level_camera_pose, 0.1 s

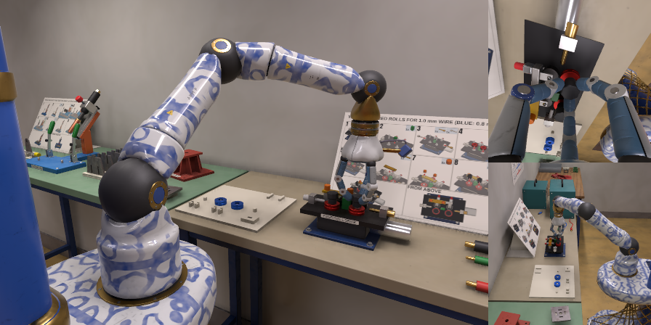R 267 290 754, -1 100 1, -73 0 -68, 21, tips 0 -17 146, 16 10 146, -18 10 147. Base. Camera 389, 0 26 97, 100 2 0
R567573439499600501427500432021t500500500i500500500m500500500 B500500500

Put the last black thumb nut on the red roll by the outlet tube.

R567573439499600501416500445023t500498500i501500500m499500500
